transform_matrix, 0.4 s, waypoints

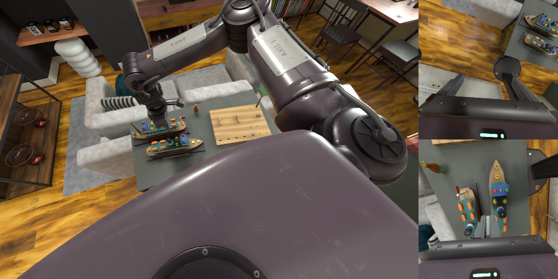R 483 -41 197, -1 -1 -100, -94 35 0, 8. L 348 385 499, 0 0 -100, 0 -100 0, 110. Base. Head -31 65. Camera 108 -30 739, 36 -23 -90, -52 -85 0
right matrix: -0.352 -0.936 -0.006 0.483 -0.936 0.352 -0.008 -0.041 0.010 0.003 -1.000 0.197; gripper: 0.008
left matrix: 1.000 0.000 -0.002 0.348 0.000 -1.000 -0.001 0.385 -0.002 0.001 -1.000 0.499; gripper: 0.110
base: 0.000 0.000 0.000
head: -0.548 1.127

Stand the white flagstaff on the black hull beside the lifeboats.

right matrix: -0.351 -0.936 -0.005 0.489 -0.936 0.351 -0.003 0.065 0.005 0.003 -1.000 0.164; gripper: 0.000
left matrix: 1.000 0.000 -0.001 0.348 0.000 -1.000 -0.001 0.385 -0.001 0.001 -1.000 0.499
